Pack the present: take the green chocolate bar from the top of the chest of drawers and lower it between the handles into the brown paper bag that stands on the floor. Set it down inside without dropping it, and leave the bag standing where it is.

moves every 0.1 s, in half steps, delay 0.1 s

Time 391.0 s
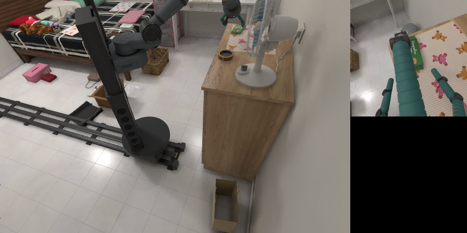C548 R585644595534567566592463490128e507574530

R532528536
R535534542500504500500
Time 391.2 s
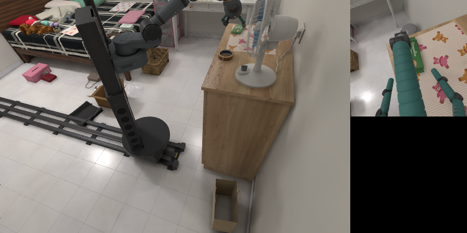C548 R588647598534567566592463489128e509579534

R537538543501504498500
R534538540501504498500
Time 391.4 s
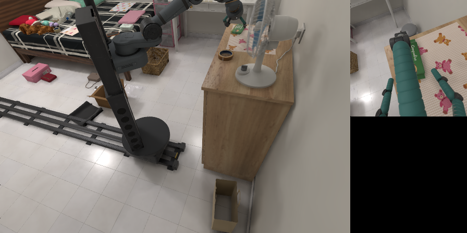C548 R592651603535567565592463488128e512585538

R530534532
R519530526
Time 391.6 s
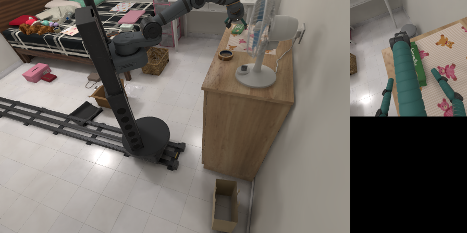C548 R595655607535567565592463488128e514591542

R513522517
R508514510501502498500
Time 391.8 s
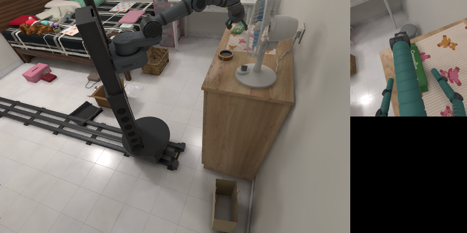C548 R596658609535567565592463488128e515595544

R505506503
hold
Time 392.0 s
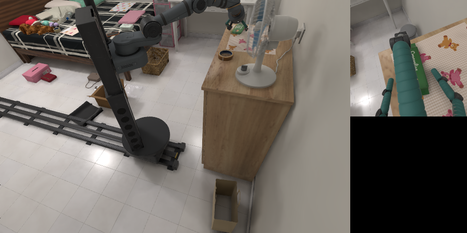C548 R597659609536567565592463487128e515596544

R500500500
hold
